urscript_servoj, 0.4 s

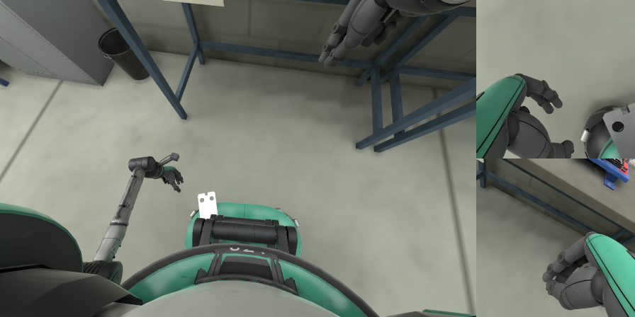R joints 72 43 -34 137 54 -114 75, 472 -124 852, -6 19 -98, 98 -17 -9, 0, tips 15 44 123, 24 51 126, 5 51 125, -10 42 60, -22 41 55. L joints 0 15 8 88 24 -74 16, 287 307 344, -60 -35 -72, -66 -29 69, 46, tips 15 -16 124, 24 -78 125, 6 -78 125, -10 -40 66, -22 -39 60. Torso joints 82. Base. Head 5 52. Camera 221 7 1066, 28 5 -96, 8 -100 -3
servoj([1.2653, 0.7481, -0.5918, 2.3925, 0.9417, -1.9819, 1.3074]) # right
rq_move(255) # right
set_thumb([0.015, 0.044, 0.123]) # right
set_index([0.024, 0.051, 0.126]) # right
set_middle([0.005, 0.051, 0.125]) # right
set_ring([-0.010, 0.042, 0.060]) # right
set_little([-0.022, 0.041, 0.055]) # right
servoj([-0.0058, 0.2685, 0.1404, 1.5402, 0.4138, -1.2992, 0.2854]) # left
rq_move(132) # left
set_thumb([0.015, -0.016, 0.124]) # left
set_index([0.024, -0.078, 0.125]) # left
set_middle([0.006, -0.078, 0.125]) # left
set_ring([-0.010, -0.040, 0.066]) # left
set_little([-0.022, -0.039, 0.060]) # left
set_torso([0.082])
set_base([0.000, 0.000, 0.0000])
set_head([0.0879, 0.9061])

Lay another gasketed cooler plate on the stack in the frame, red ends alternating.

servoj([1.2685, 0.7467, -0.5906, 2.3927, 0.9436, -1.9846, 1.3081]) # right
set_thumb([0.014, 0.045, 0.123]) # right
set_index([0.023, 0.050, 0.125]) # right
set_middle([0.006, 0.049, 0.124]) # right
servoj([0.0598, 0.2212, 0.3172, 1.2425, 0.6379, -1.3392, 0.5106]) # left
set_index([0.024, -0.077, 0.125]) # left
set_little([-0.021, -0.039, 0.060]) # left
set_base([0.000, 0.000, 0.0001])
